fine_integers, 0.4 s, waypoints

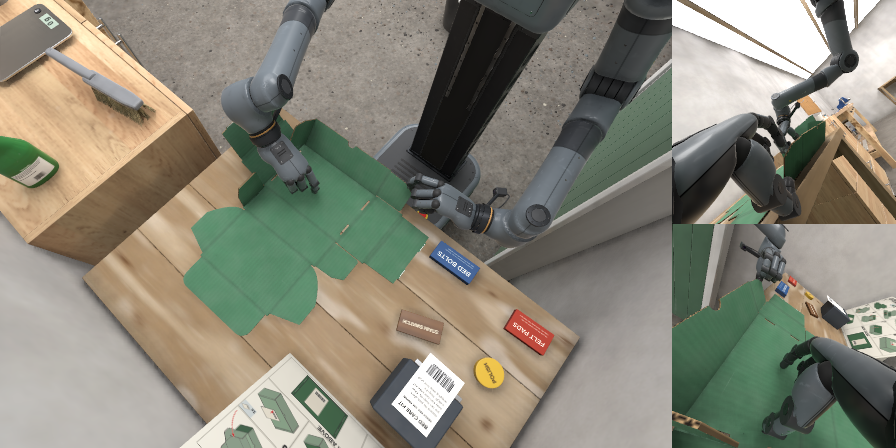R 524 -111 28, 0 0 -100, 13 99 0, 48, tips 16 2 124, 27 90 125, 6 44 75, -13 40 67. L 388 117 36, 30 -75 -59, -23 55 -80, 27, tips 17 -16 108, 27 -76 109, 6 -44 75, -13 -40 67. Base. Camera 733 212 754, -24 -24 -94, -67 75 -2
52364,-11142,2836,-2057,-31304,17,4778,1648,245,12360,2748,8969,12487,560,4376,7502,-1309,4010,6681,38824,11732,3636,-5169,26100,-13194,2703,1708,-1634,10763,2666,-7617,10900,560,-4357,7507,-1309,-4015,6690,0,0,0

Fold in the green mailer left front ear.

52443,-11118,1888,-2059,-31302,17,4767,1662,286,12349,2737,8959,12486,560,4376,7510,-1311,4009,6689,38833,11739,3619,-5172,26101,-13195,2693,1698,-1630,10756,2604,-7634,10903,560,-4359,7517,-1314,-4022,6692,4,0,-2
